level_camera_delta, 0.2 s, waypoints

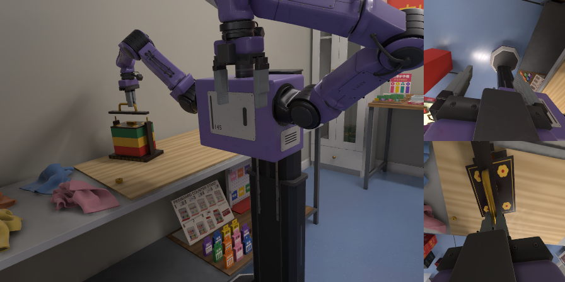R -418 217 1515, 0 100 0, 45 0 89, 11. L 53 100 637, 0 100 0, -70 0 72, 94. Base. Camera 510, -2 28 96, 100 8 0

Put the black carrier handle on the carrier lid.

R508509504500500500489 L499500499
